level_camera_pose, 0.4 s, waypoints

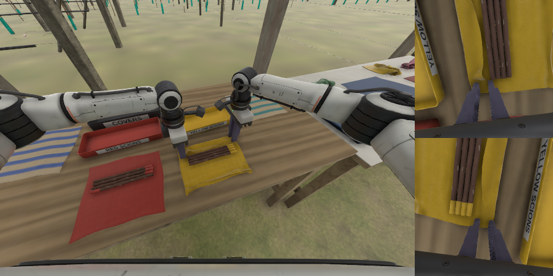R 112 458 409, 0 100 0, -34 0 94, 19. L -102 457 321, 0 100 0, 34 0 -94, 19. Base. Head 0 49. Camera 472, 0 75 66, 100 0 0
R528614352500600500466500594019 L475614330500600500534500406019 B500500500 E500500

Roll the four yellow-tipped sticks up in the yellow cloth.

R528615352500600500466500594015 L475614330500600500534500406015
